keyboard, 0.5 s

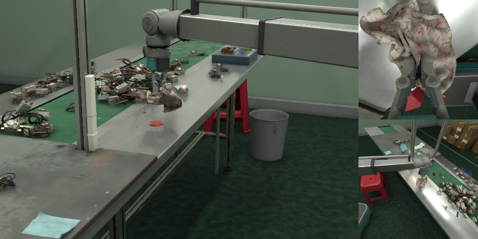R -56 376 1421, 0 100 0, 90 0 44, 4. Camera 1217, 0 31 95, 100 -1 0

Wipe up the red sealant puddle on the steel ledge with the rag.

> a9 s19 z2
